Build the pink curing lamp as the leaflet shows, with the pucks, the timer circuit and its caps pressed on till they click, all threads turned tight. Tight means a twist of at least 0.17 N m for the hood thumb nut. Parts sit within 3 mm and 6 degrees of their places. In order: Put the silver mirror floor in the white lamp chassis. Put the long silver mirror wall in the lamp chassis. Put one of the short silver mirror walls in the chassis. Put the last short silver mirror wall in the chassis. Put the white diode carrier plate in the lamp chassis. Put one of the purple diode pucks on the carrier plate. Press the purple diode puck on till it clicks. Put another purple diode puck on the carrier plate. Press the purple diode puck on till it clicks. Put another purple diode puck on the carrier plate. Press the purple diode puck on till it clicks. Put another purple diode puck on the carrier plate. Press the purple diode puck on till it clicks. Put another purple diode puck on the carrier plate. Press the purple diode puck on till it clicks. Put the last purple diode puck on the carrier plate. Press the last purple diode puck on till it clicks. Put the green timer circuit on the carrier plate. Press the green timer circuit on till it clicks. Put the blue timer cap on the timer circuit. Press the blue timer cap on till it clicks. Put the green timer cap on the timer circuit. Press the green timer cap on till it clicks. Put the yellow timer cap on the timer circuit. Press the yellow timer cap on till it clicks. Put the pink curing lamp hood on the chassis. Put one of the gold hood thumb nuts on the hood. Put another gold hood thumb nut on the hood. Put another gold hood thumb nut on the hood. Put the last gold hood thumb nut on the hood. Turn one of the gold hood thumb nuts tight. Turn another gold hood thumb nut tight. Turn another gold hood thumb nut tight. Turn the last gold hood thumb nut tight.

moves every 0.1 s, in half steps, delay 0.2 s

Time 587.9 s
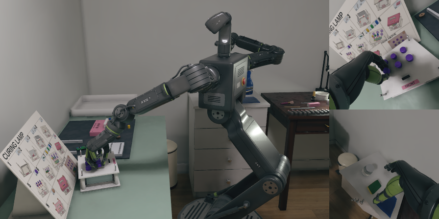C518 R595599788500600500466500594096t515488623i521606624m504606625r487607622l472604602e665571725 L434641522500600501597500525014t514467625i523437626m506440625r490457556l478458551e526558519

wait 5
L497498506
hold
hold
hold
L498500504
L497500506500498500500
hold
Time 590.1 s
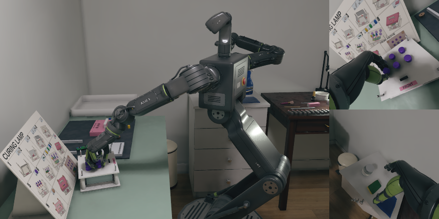C518 R595599788500600500466500594096t515488623i521606624m504606625r487607622l472604602e665571725 L434642523499600501596500526014t513467625i523437625m506440625r490457556l478458551e525559519

L500492502
L498494502
L498496500
hold
Lt503488497
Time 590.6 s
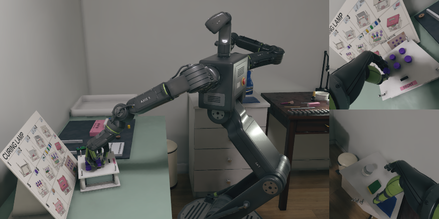C518 R595599788500600500466500594096t515488623i521606624m504606625r487607622l472604602e665571725 L434640523500600501596500526014t514467625i523437625m506440625r490457556l478458551e525558519

hold
hold
hold
L500500500500502500500
hold
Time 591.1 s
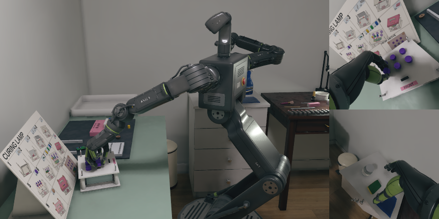C518 R595599788500600500466500594096t515488623i521606624m504606625r487607622l472604602e665571725 L434640523500600501596500526014t514467625i523437625m506440625r490457556l478458551e525558519

L498500500
L498500500
L498504502
L498510502
L498512502
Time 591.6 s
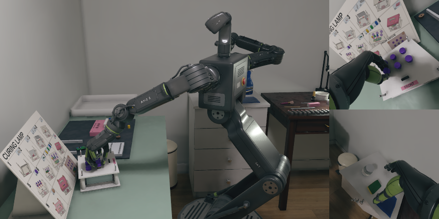C518 R595599788500600500466500594096t515488623i521606624m504606625r487607622l472604602e665571725 L434641522500600501597500526014t514467625i523437625m506440625r490457556l478458551e525558519

L500510500
L500506502
hold
hold
Lt501494499i499504499m500501500
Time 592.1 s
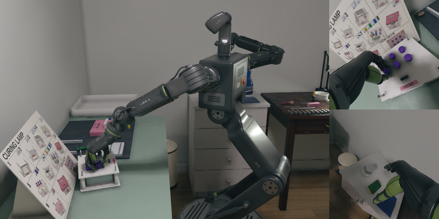C518 R595599788500600500466500594096t515488623i521606624m504606625r487607622l472604602e665571725 L434643522500600501597500526014t514467625i523437625m506440625r490457556l478458551e525559519

Lt501500500i500501500m500501500
Lt500502500i500498500m500498500
Lt500504500i500496500m500496500
Lt500506500i500494500m500493500r500501502l500501501
Lt501506499m500493500r500504504l501503503
Lt501506499i500500499m501492501r500501505l501502505
Lm501493501r500501503
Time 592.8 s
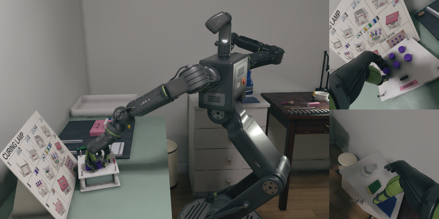C518 R595599788500600500466500594096t515488623i521606624m504606625r487607622l472604602e665571725 L434643523500600501597500526024t515473625i523431626m506436624r490458557l478460552e525559519

L496496502t500499500i500502500m501493502r500500506l500500502
L496486502m501493502l500499503
L498480502r500501504
L500480500500500496500m500499501l500500502
L504482498501500490500m500504500l500500501
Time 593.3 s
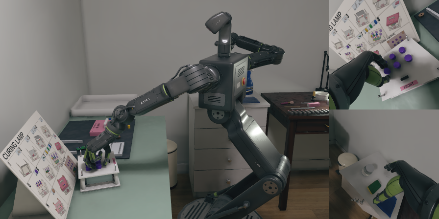C518 R595599788500600500466500594096t515488623i521606624m504606625r487607622l472604602e665571725 L434641523500600501597500526028t515474624i523433625m507428626r490460565l478460558e525558519

L508488499503500484500
L510494499506500480500m500504499l500500501
L510496499506500480500l501501501
L508498501505500484500
L506506503503500490500
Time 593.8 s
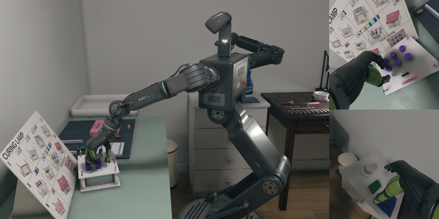C518 R595599788500600500466500594096t515488623i521606624m504606625r487607622l472604602e665571725 L437638522514599504596485525026t515474624i523433625m507433625r490460566l478461559e524558519

L502514502501500494500
L500520500
L502528502
L504536502
L506542501i501496502
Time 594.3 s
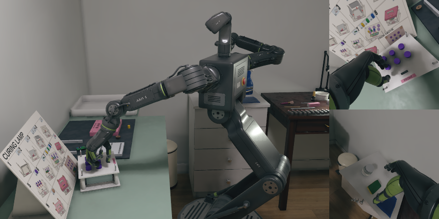C518 R595599788500600500466500594096t515488623i521606624m504606625r487607622l472604602e665571725 L437639522517598506595482525024t515474624i523437624m507433625r490460566l479461559e522559520

L508548501i502493503
L510550503i502490504
L512548505501502490500i502487504
Li503485505
L514546501i503483505
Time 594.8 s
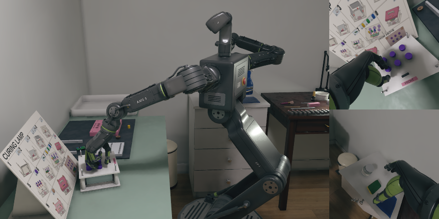C518 R596599788499600500466500594096t515488623i521606624m504606625r487607622l472604602e665571725 L436641522514599506595485526021t515473624i522442622m507433625r490460566l479461559e522560520

L514546501i504481506
L514548503i504479506
L514540503i504477506
L514526503i504476506
L510510503i504476506e506502499
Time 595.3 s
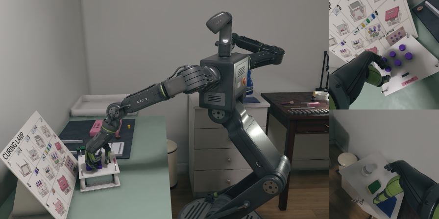C518 R595599788499600500466500594096t515488623i521606624m504606625r487607622l472604602e665571725 L436640522515599506595484525022t515473624i523441622m507433625r490460566l479461559e522560520

L506494503e506500499
L502484502498500498500i503480503e512494499
L500480502497500506500
L502474502495500514500i499506499
L504468502494500520500i497514498
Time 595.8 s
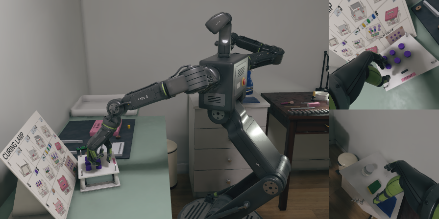C518 R595599788500600500466500594096t515488623i521606624m504606625r487607622l472604602e665572725 L438637522516599505595483525033t515473624i527417628m507433625r490460566l479461559e525559519

L504470502494500520500i497514498
L502478502495500516500i499508498
L500488502497500510500
L498494502
L498496502500500502500
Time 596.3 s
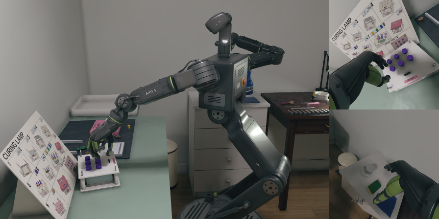C518 R595599788500600500466500594096t515488623i521606624m504606625r487607622l472604602e665572725 L438631522501600501597499526026t515474624i524433625m507433625r490460566l479461559e532554519

hold
hold
L500500502
hold
hold
B501499499
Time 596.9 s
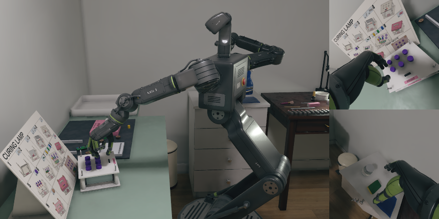C518 R595599788500600500466500594096t515488623i521606624m504606625r487607622l472604602e665572725 L438630522500600501597500526026t515474624i524433625m507433625r490460566l479461559e533554519

B506495491
B516487476
B527477459
B535469446
B541464438
B543462435
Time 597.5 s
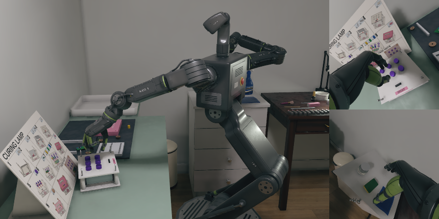C518 R605598795500600501475499597096t515488623i521606624m504606625r487607622l472604602e669572729 L424631544500600502599500517026t515474624i524433625m507433625r490460566l479461559e514554538

B541462436
B537466442
B530473453
B521482467
B510491484
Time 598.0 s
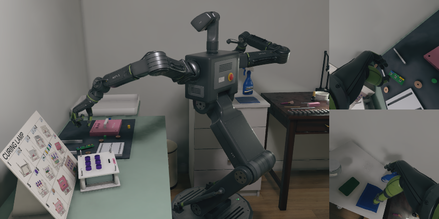C518 R632599814500600500498500600096t515488623i521606624m504606625r487607622l472604602e679572732 L398630612500600500600500493026t515474624i524433625m507433625r490460566l479461559e486554582

hold
hold
hold
hold
hold
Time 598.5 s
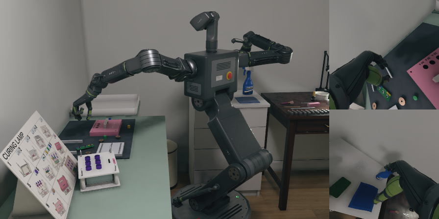C518 R638598815500600501502499600096t515488623i521606624m504606625r487607622l472604602e680572732 L396630623500600501599500489026t515474624i524433625m507433625r490460566l479461559e483554587

hold
hold
hold
hold
L500500496500490500500t500503500i500497500m500497500
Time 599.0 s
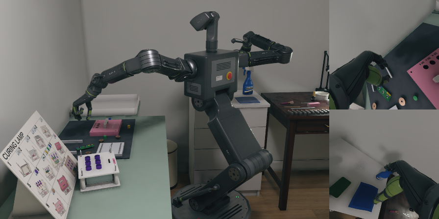C518 R638599816500600500502500600096t515488623i521606624m504606625r487607622l472604602e680572732 L395630624500600501599500489026t515474624i524433625m507433625r490460566l479461559e483554588

L501500492500478500500t500506500i500494500m500494500
L501500490500468500500
L503500486500462500500
L506500480500454500500
L504500476500446500500
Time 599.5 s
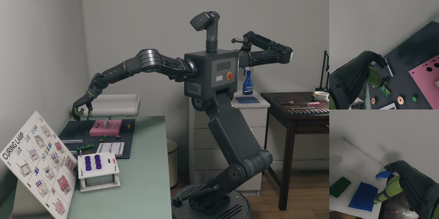C518 R638599816500600500502500600096t515488623i521606624m504606625r487607622l472604602e680572732 L396630622500600501600500508036t515479624i524427625m507428625r490460566l479461559e482553588

L504500474500438500500
L504502474500434500500
L506502472500434498500
L506500472500434498500
L506500472498434500500
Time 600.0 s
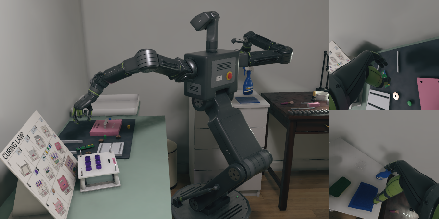C518 R638599816500600500502500600096t515488623i521606624m504606625r487607622l472604602e680572732 L397631614499600501581500559037t515479624i524427625m507427625r490460566l479461559e478555590

L506502472498434500500
L506502474500434498500
L504502474500436500500
L506502472500436500500
L506500472500434498500
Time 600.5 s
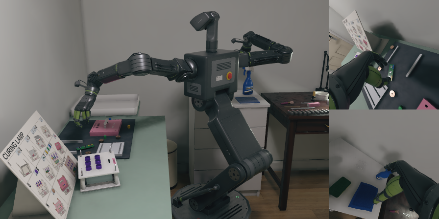C518 R638599816500600500502500600096t515488623i521606624m504606625r487607622l472604602e680572732 L399632606500600501530499595037t515479624i524427625m507427625r490460566l479461559e470560594

L506500472500436498500
L506502476500442500500
L504504478498448500500
L504510482498456500500
L503536488500468500500
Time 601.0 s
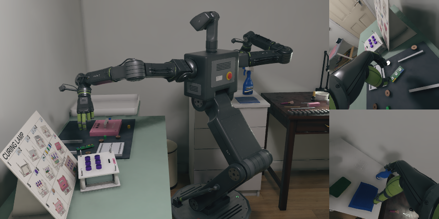C518 R638599816500600500502500600096t515488623i521606624m504606625r487607622l472604602e680572732 L401632598500600501472499596037t515479624i524427625m507427625r490460566l479461559e463567598

L501558492500478500500
L500560496500488500500
L500548500
L500526502
hold
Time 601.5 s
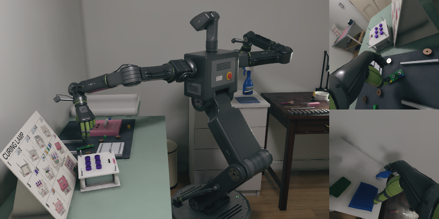C518 R638599816500600500502500600096t515488623i521606624m504606625r487607622l472604602e680572732 L402645595500600501450499586037t515479624i524427625m507427625r490460566l479461559e459573602

hold
hold
hold
L499520510
L497540514500502500500
L497542512
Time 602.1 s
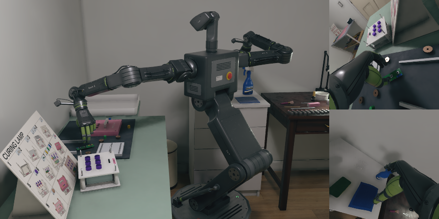C518 R638599816500600500502500600096t515488623i521606624m504606625r487607622l472604602e680572732 L402647595500600501450499587037t515479624i524427625m507427625r490460566l479461559e459574602

L499532508
L500526504
L500520502
L502512502
hold
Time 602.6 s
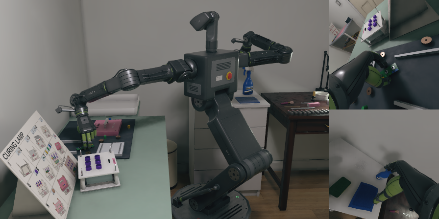C518 R638599816500600500502500600096t515488623i521606624m504606625r487607622l472604602e680572732 L401657597500600501451499587037t515479624i524427625m507427625r490460566l479461559e457578604

hold
Lt500494500i499504500m499504500
hold
Li500505500m500505500
Lt500494500i500505500m500504500
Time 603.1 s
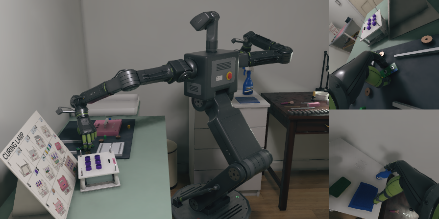C518 R638599816500600500502500600096t515488623i521606624m504606625r487607622l472604602e680572732 L402658597500600501451499587035t515479625i524429625m506430625r490460566l479461559e457578604

Lt500494500i500505500m500504500
L498504502t500494500i500506500m500504501
Lt500493499i500506499m500504500
L500504502498502498500t500497499i500506500m500499500
Lt500494499i499501500m500502499
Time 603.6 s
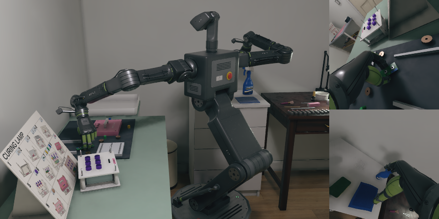C518 R638599816500600500502500600096t515488623i521606624m504606625r487607622l472604602e680572732 L402658597500600501451499587026t515476625i524435626m506435626r490460566l479461559e457578604

Lt500490498i499502499m500504499r500499499l500500499
Lt500489498i499502499m500505499r500500497l500500497
L500498502i500503499m500503499
L500488500r500500497l501500497
L498472502i500504499r500500497l501499498
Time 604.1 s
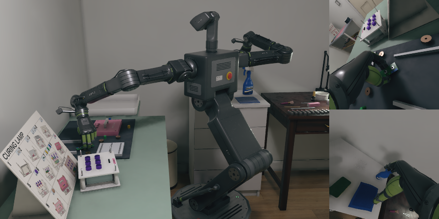C518 R638599816500600500502500600096t515488623i521606624m504606625r487607622l472604602e680572732 L402658598500600501451500587024t515475625i524436625m506436626r491460563l479461557e457578604

L500458502
L500442502t501491498i499504499m500505498r499500497l500500498
L500430502
L500426502r500499498l500499498
L502432504
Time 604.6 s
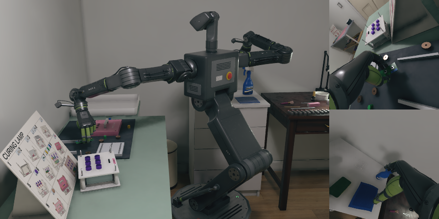C518 R638599815500600500502500600096t515488623i521606624m504606625r487607622l472604602e680572732 L401645597500600500451500587024t515474625i524435625m507435625r490460559l479461554e459574602

L500446502
L500462502r499499499l500499499
L500480502
L500492502
hold
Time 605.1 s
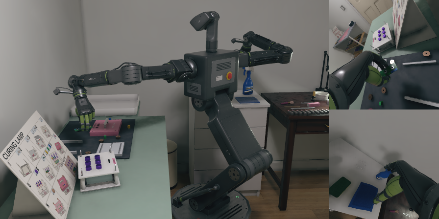C518 R638599816500600500502500600096t515488623i521606624m504606625r487607622l472604602e680572732 L402633597500600500451500587024t515474625i524435625m507436625r490459558l479459552e461570600

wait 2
B499500503
B497501514
L500498502 B494503528
B490505542
B487505554
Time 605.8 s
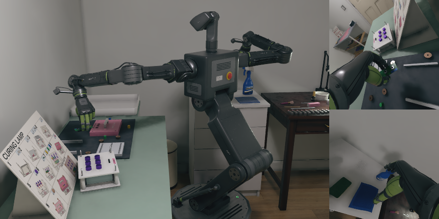C518 R634599817500600500499500600096t515488623i521606624m504606625r487607622l472604602e679572735 L404632592501600500449500586024t515474625i524435625m507436625r490459558l478458552e465570594

B485506563
B484506569
B484507571
B484506571
B484506567
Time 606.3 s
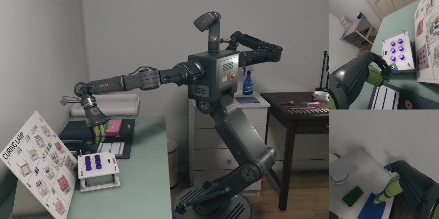C518 R605599821500600500477500597096t515488623i521606624m504606625r487607622l472604602e666572753 L432633549500600500431500572024t515474625i524435625m507436625r490459558l478458552e492570564

B486506561
B489505551
B491504539
B494502525
B498501511
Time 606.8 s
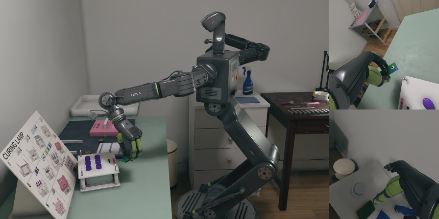C518 R576598818500600500455500589096t515488623i521606624m504606625r487607622l472604602e651572765 L469633514500600501416500555024t515474625i524435625m507436625r490459558l478458552e522570544

hold
hold
hold
hold
hold
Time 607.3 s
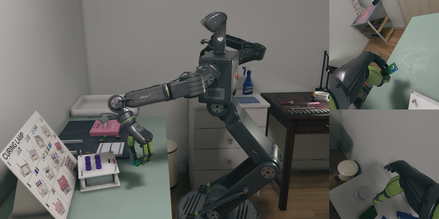C518 R571599818500600500452500588096t515488623i521606624m504606625r487607622l472604602e650572766 L474632511500600500415500552024t515474625i524435625m507436625r490459558l478458552e525570543

hold
hold
hold
L494498505500510500500
L487498509500522500500
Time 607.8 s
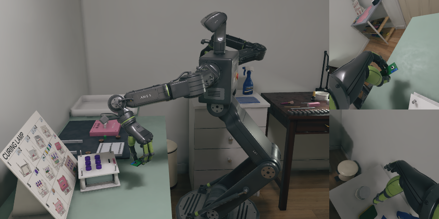C518 R572599817500600500452500588096t515488623i521606624m504606625r487607622l472604602e650572766 L475632511500600500415500552024t515474625i524435625m507436625r490459558l478458552e525570543

L483498513500532500500
L479498516500540500500
L474498520498548500500
L470498523498554500500
L468498525500560500500
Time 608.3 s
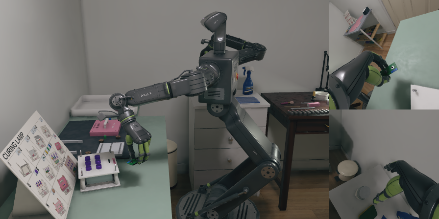C518 R572599817500600500452500588096t515488623i521606624m504606625r487607622l472604602e650572766 L471632514500600500432500573024t515474625i524435625m507436625r490459558l478458552e527567542

L466496525500566500500
L464496525500566500500
L464498527500566500500
L464498527500566500500
L464498527500566500500
